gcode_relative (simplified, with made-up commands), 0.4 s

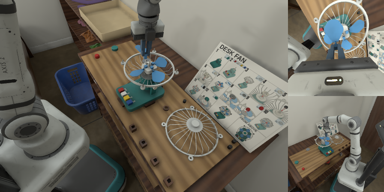R 505 -147 288, -2 2 -100, 78 -62 -3, 11. Base. Camera 54 -438 674, 53 34 -78, 57 -82 3

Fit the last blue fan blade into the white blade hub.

G91 G1 X39.6 Y16.5 Z-28.4 A0.0 B-0.9 C14.5 S0.0
